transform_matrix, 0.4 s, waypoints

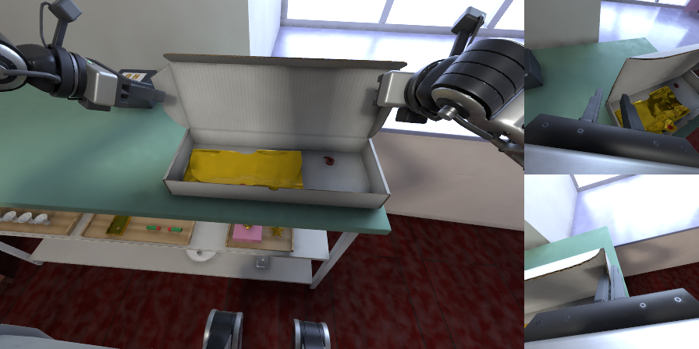R 525 -201 172, 82 -5 -57, -6 -100 0, 1. L 494 268 174, 69 -43 -58, -53 -85 0, 32. Base. Camera 116 8 404, 63 7 -77, 10 -99 0
right matrix: 0.572 -0.059 0.818 0.525 -0.034 -0.998 -0.048 -0.201 0.819 0.000 -0.573 0.172; gripper: 0.001
left matrix: 0.490 -0.530 0.692 0.494 -0.310 -0.848 -0.430 0.268 0.815 -0.004 -0.580 0.174; gripper: 0.032
base: 0.000 0.000 0.000

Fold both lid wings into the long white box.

right matrix: 0.572 -0.061 0.818 0.525 -0.033 -0.998 -0.052 -0.201 0.820 0.002 -0.573 0.173; gripper: 0.000
left matrix: 0.376 -0.757 0.534 0.494 -0.434 -0.653 -0.621 0.285 0.819 0.002 -0.574 0.175
